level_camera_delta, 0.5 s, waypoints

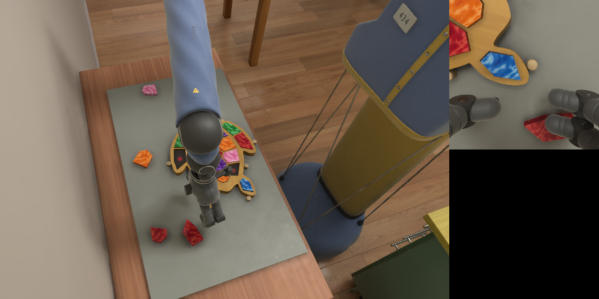R 5 892 370, 2 100 -3, 45 -3 -89, 48, tips 0 -36 159, 15 34 160, -15 34 160. Camera 1813, 6 84 53, 100 -8 0

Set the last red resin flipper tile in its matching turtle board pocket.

R477502452499612500501t500500500i500500500m500500500
